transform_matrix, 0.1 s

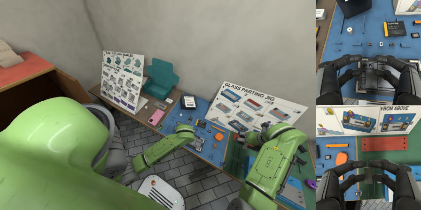R 553 -254 110, 34 -3 -94, -1 -100 3, 8, tips 18 -14 129, 18 10 128, -18 15 131, -18 -15 131. L 482 73 43, 58 8 -81, 3 -100 -8, 26, tips 18 21 131, 18 -21 131, -18 -21 130, -18 21 130. Base. Camera 97 42 699, 54 35 -76, 54 -84 0
right matrix: 0.941 -0.014 0.338 0.553 -0.004 -0.999 -0.032 -0.254 0.338 0.029 -0.941 0.110; gripper: 0.008; thumb: 0.018 -0.014 0.129; index: 0.018 0.010 0.128; middle: -0.018 0.015 0.131; ring: -0.018 -0.015 0.131
left matrix: 0.817 0.027 0.576 0.482 -0.023 -0.997 0.080 0.073 0.576 -0.079 -0.814 0.043; gripper: 0.026; thumb: 0.018 0.021 0.131; index: 0.018 -0.021 0.131; middle: -0.018 -0.021 0.130; ring: -0.018 0.021 0.130
base: 0.000 0.000 0.000

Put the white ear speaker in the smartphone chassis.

right gripper: 0.007; thumb: 0.018 -0.013 0.129; index: 0.018 0.010 0.129; middle: -0.018 0.010 0.128; ring: -0.018 -0.010 0.128
left matrix: 0.826 0.018 0.563 0.494 -0.025 -0.997 0.068 0.066 0.563 -0.070 -0.823 0.046; gripper: 0.014; thumb: 0.018 0.014 0.131; index: 0.018 -0.016 0.131; middle: -0.018 -0.016 0.130; ring: -0.018 0.016 0.130
